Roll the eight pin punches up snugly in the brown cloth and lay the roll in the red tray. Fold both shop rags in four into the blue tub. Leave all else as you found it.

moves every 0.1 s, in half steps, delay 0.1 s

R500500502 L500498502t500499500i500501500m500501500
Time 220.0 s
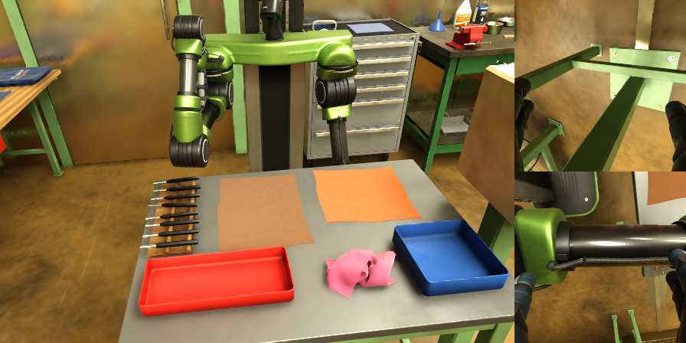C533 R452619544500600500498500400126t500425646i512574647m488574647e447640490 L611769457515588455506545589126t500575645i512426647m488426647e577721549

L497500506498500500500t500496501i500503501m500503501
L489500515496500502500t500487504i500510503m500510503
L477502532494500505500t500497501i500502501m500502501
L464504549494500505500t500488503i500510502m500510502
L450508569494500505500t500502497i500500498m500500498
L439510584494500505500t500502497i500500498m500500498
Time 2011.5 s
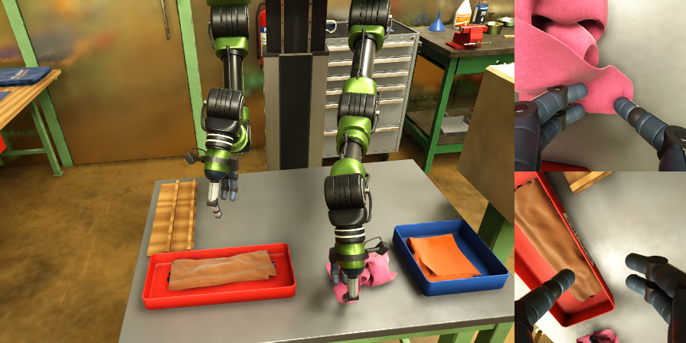C533 R476644429500600500528500596049t500466645i512533647m488533646e479642512 L545677391499600508511508401028t500523645i512479647m488477647e566613487

L504508498t500515501i500490500m500494500
L504508498t500514501i500490500m500493500
L504508498t500515501i500488500m500493500
L504508498t500513500i500489500
L504508498m500500499
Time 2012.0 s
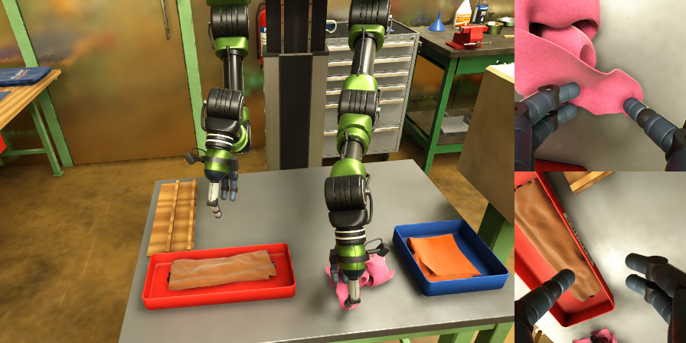C533 R476644429500600500528500596049t500466645i512533647m488533646e479642512 L545677390500600508511508401045t500533646i512472646m488469647e566610486

L504508502498500500500t500498499i500501500m500505499
L504510504494500501500t500485497i500510499m500511498
L503510508490500501500t500477494i500517497m500516496
L503508508490500499500t500478493i500518496m500516496
L503506508492500499500t500486496i500513498m500511498
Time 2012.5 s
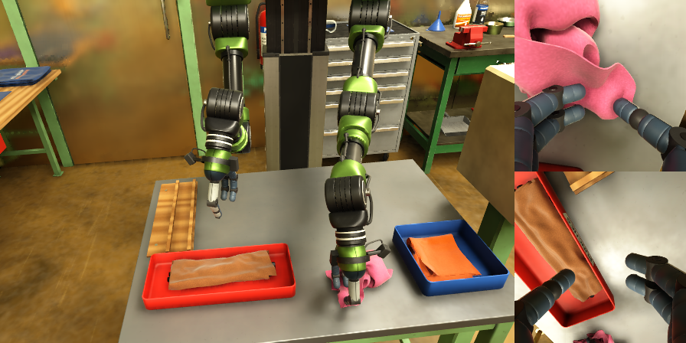C533 R476644429500600500528500596049t500466645i512533647m488533646e479643512 L545678389499600505511505401019t500517641i512481643m488481644e566611487

Lt500497501i500505501m500504500
Lt500503504i500500503m500500502
Lt500505504i500498503m500498502
Lt500504503m500498502
Lt500503502i500497502
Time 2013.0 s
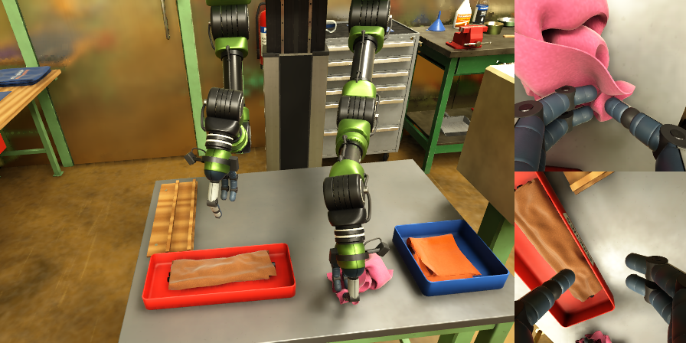C533 R476644429500600500528500596049t500466645i512533647m488533646e479643512 L545677389500600502511502401010t500514643i512488643m488486644e566616489

L500506504t500504501i500495502m500496501
Lt500508502i500490503m500492502
Lt500511502i500486503m500489502
Lt500510501i500486503m500490501
Lt500508501i500486503m500491501
Li500488503
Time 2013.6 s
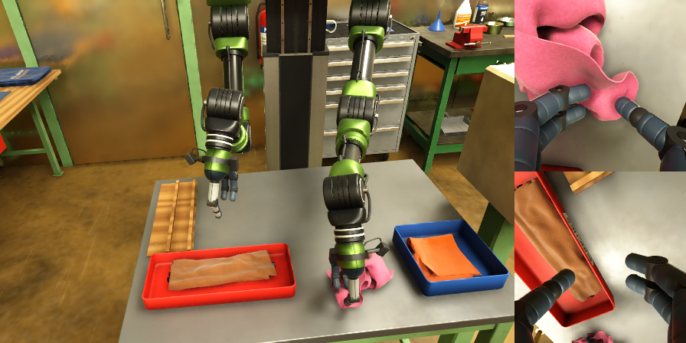C533 R476644429500600500528500596049t500466645i512533647m488533646e479643512 L545677389500600502511502401029t500525645i512481644m488477646e566616489

Lt500503500i500488503m500495501
Lt500501500i500493502m500498500
Lt500492498i500503501m500506499
Lt500483495i500510498m500513497
Lt500476491i500516496m500519495
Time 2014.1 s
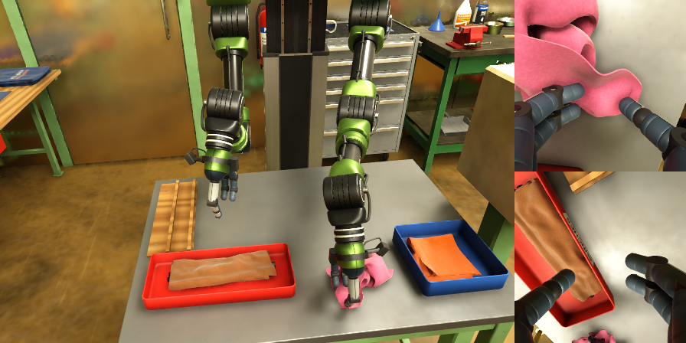C533 R476644429500600500528500596049t500466645i512533647m488533646e479643512 L545677389500600502511502401031t500524645i512478645m488475646e566615489

Lt500482493i500514496m500516495
Lt500493498i500507499m500508498
Lt500502503i500500502m500501501
Lt500505504i500497503m500498502
Lt500506504i500496503m500497502
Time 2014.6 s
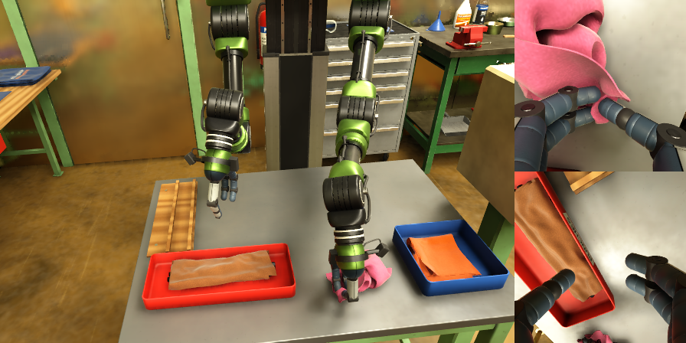C533 R476644428500600500528500596049t500466645i512533647m488533646e479643512 L545678389500600502511502401000t500508640i512491642m488489643e566616489

Lt500505503i500496503
Lt500505502i500494503m500496502
Lt500508502i500491503m500494502
Lt500509502i500488503m500492502
Lt500508502i500488503m500492501
